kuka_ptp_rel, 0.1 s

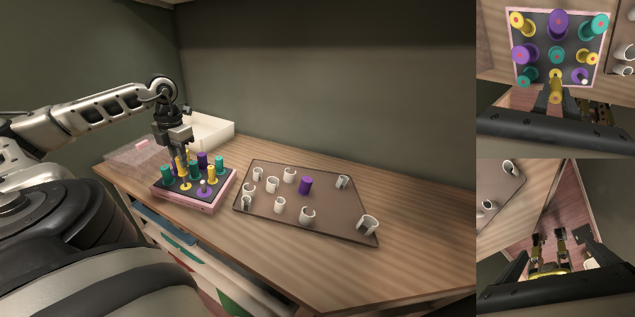R joints 123 41 -88 117 -57 99 -100, 317 -126 270, 0 0 -100, 0 -100 0, 110. L joints 92 106 -78 118 -84 103 26, 266 469 153, 0 0 -100, 23 -97 0, 23. Torso joints 401. Base. Head 44 34. Camera 104 62 433, 60 58 -56, 70 -72 0

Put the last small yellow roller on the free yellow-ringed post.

L: PTP_REL {A1 -0.84, A2 0.32, A3 -1.21, A4 0.27, A5 -0.75, A6 -1.91, A7 -0.17}
L: GRIP(20.6)
